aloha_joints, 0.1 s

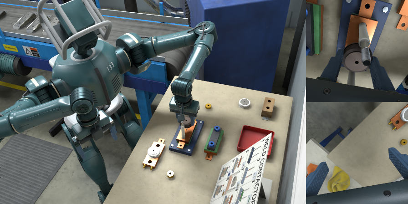R joints 127 42 -99 107 -59 97 -114, 386 -158 277, 0 0 -100, 0 100 0, 110. L joints 111 53 -111 121 -81 87 5, 376 226 105, -5 10 -99, -86 -50 0, 47. Torso joints 367. Base. Camera 1063 -327 1076, -62 37 -69, 59 80 -11
[1.937, 0.926, -1.932, 2.103, -1.409, 1.515, 0.083, 0.43, 2.217, 0.728, -1.725, 1.875, -1.030, 1.697, -1.998, 1.00, 0.367, 0.000, 0.000, 0.000]

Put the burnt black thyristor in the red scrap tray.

[2.029, 0.919, -1.908, 2.083, -1.313, 1.580, 0.063, 0.34, 2.218, 0.728, -1.725, 1.874, -1.029, 1.698, -1.999, 1.00, 0.366, 0.000, 0.000, 0.000]
